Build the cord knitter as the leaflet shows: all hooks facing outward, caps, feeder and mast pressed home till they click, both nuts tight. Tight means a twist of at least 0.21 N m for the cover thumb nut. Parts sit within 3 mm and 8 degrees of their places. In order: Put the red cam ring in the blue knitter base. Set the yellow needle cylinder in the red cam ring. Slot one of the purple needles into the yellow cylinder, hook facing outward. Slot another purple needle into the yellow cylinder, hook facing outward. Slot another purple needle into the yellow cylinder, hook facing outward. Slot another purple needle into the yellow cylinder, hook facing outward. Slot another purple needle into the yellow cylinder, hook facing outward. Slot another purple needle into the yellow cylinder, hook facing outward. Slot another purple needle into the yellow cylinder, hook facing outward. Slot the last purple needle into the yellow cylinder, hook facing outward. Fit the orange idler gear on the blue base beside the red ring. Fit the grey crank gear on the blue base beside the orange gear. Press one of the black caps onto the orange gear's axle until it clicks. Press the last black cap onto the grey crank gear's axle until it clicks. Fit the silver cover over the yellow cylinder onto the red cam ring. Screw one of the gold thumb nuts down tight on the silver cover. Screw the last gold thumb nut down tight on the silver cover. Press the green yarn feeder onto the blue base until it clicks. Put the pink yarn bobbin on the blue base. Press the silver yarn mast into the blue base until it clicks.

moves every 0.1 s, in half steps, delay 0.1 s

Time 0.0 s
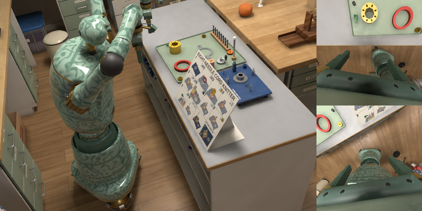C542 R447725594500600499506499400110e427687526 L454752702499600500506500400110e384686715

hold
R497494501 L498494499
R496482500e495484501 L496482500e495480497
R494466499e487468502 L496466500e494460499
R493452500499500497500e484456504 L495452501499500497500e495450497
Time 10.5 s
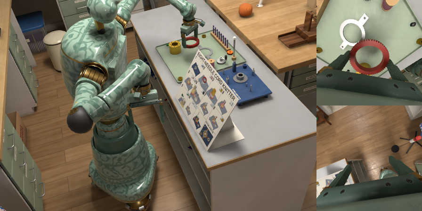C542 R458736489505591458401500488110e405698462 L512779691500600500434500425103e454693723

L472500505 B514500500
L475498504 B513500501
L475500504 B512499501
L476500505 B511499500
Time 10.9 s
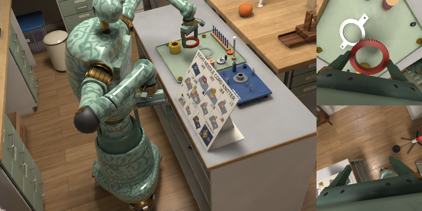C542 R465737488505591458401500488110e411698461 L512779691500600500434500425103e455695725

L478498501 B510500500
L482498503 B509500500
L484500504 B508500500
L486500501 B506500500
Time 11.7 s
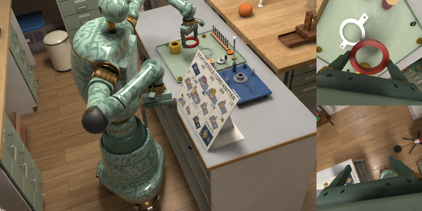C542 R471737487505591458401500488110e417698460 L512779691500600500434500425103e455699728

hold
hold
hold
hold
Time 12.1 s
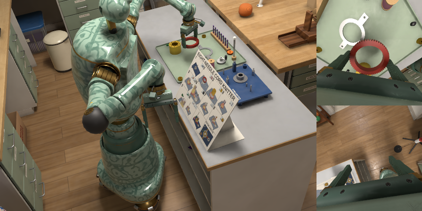C542 R471737487505591458401500488110e417698460 L512779691499600500434500425103e455699728

hold
L498498503500498500500
L496498507500496500500
L494498510500494500500e487506506
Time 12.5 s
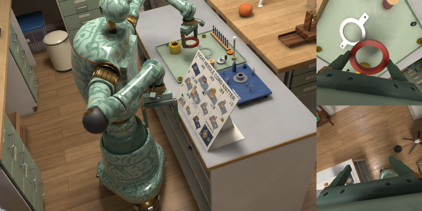C542 R471737487505591458401500488110e417698460 L511779692499600500435500424103e454700728

L491498511500492500500e488504505
L490498513500490500500e485504505
L489498515500488500500
L486502513500484500500e478524510
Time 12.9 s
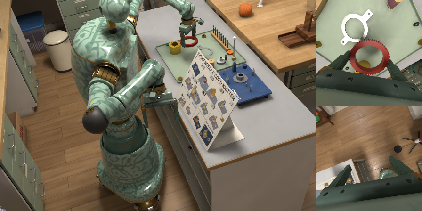C542 R471737487505591458401500488110e417698460 L509779695500600500441499419103e450702730

L484504507502484501500e476550514
L488506500502488501500e481568512
L493506496e490556506
L495506493500494500500e495538501
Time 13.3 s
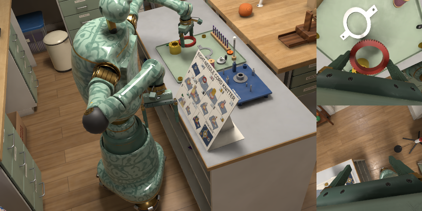C542 R471736487505591458401500488110e417698460 L507781695499600500449500414103e446714732

L495506488500494500500e497528501
L498506480500496500500
L502506473e513544494
L504506470e522500494
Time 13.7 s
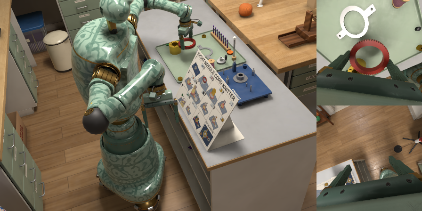C542 R471736487505591458401500488110e417698460 L507782691499600500452500413103e447723731

L507502465e528502491
L510500459498504499500e529516489
L511498458500506500500e532514489
L512494456500508500500e540510484
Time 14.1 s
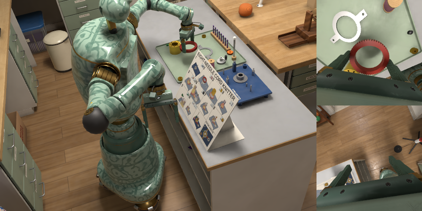C542 R471737487505590458401500488110e417698460 L509783682499600500450500414103e454725729

L514488455498510499500e541504482
L515486458498510499500e537500484
L516484461500510500500e537496484
L516482465500510500500e538488483
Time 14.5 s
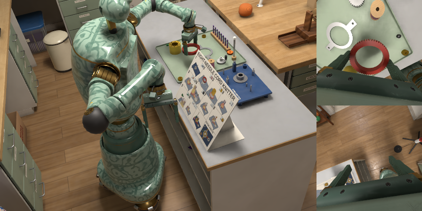C542 R471737487505590458401500488110e417698460 L512780673500600500443500418103e463725726

L515480470500510500500e535480483
L512478475500510500500e526484487
L512478479500508500500e523482488
L512480484498506499500e520478489
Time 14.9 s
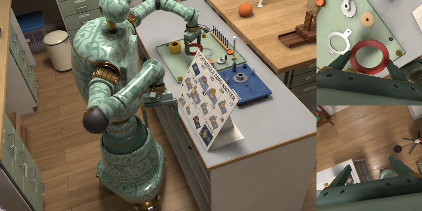C542 R471737487505590458401500488110e417698460 L515776667499600501437500422103e469721722

L509482489498506499500e514482492
L507484492500506500500e510486494
L506488494e511488493
L505492496e507492495
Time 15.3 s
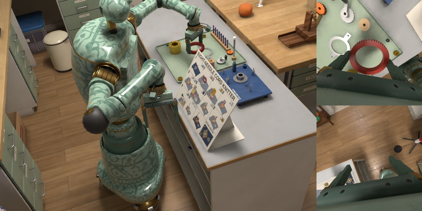C542 R471737487505591458401500488110e417698460 L517772665500600500434500425103e472717721

L501496498
hold
hold
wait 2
B503500500
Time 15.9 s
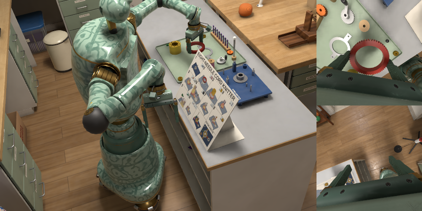C542 R471737487505591458401500488110e417698460 L518772665500600500434500424103e472717721

B509500500
B515499500
B520499500
B522499500
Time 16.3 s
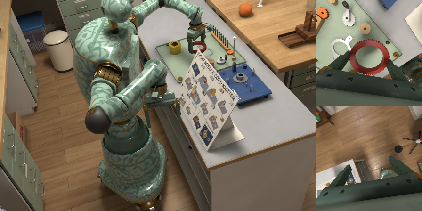C542 R476737486505590458401500488110e423698459 L522772664500600500434500424103e478717720

B521499501
B518499501
B514499500
B508499500
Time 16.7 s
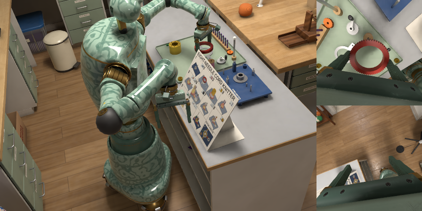C542 R485737485505591458401500488110e431698458 L531772663500600500435500424103e486717718

hold
hold
hold
hold
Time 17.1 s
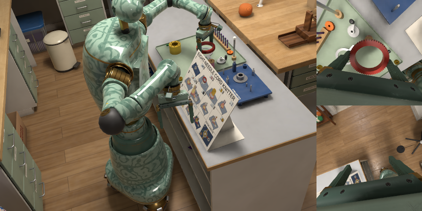C542 R486736484505591458401500488110e431698457 L532772662500600500435500424103e486717718

hold
hold
L501496498
L515486483
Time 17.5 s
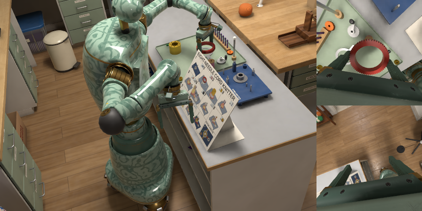C542 R486737484505591458401500488110e431698457 L532772662500600500435500424103e486717718

L530474464500498500500
L553474441500496500500
L570482420500494500500
L581490408499492497500
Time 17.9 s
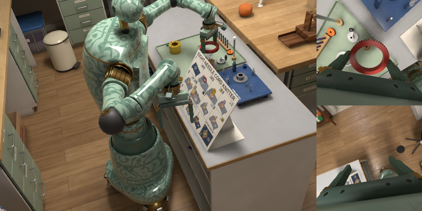C542 R486736484505590458401500488110e431698457 L541768652499600500436500423103e499715707

L583498405499490497500
L582506407499490497500
L581514408498492496500
L577526411498492496500
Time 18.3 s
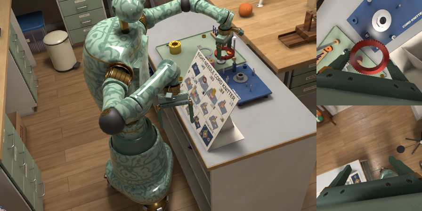C542 R486737484505590458401500488110e431698457 L559768632499600500442500419103e514716684

L569538422499494497500
L549544443499496497500
L528548468
L513540489
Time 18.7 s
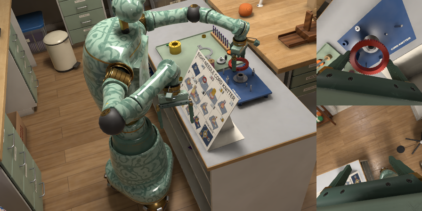C542 R486737484505591458401500488110e431698457 L572777617499600500445499416103e519721666

L503530499
L500518500
hold
hold
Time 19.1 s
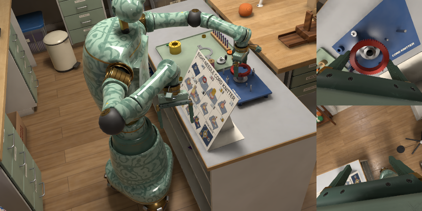C542 R486737484505591458401500488110e431698457 L573783616500600500445500416103e519724665

hold
L499498502500498500500
hold
hold
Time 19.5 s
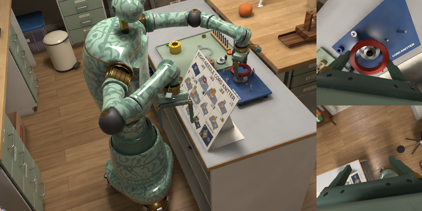C542 R486737484505591458401500488110e431698457 L573783616500600500446500416103e519724665

L498518499
L498538499
L501544498
L501536498501500498500
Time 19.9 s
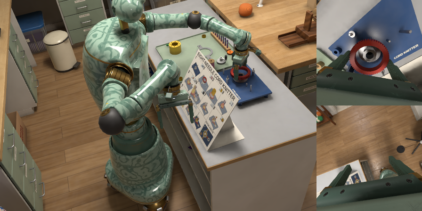C542 R486737484505591458401500488110e431698457 L573789616500600500446500416103e519727664

L498522499
hold
L499498502
hold
hold
